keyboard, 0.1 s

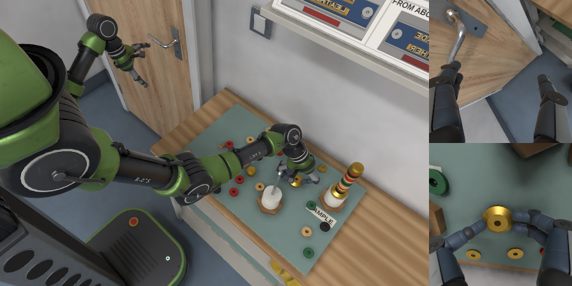R 269 958 479, 3 100 -2, -88 4 48, 38, tips 0 -30 129, 12 25 130, -12 25 130. L -282 778 883, 37 76 54, -3 59 -81, 126, tips 0 75 145, 12 -74 147, -12 -74 147. Base. Camera 1775, -2 83 56, 100 2 0

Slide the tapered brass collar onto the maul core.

R> r2 x15
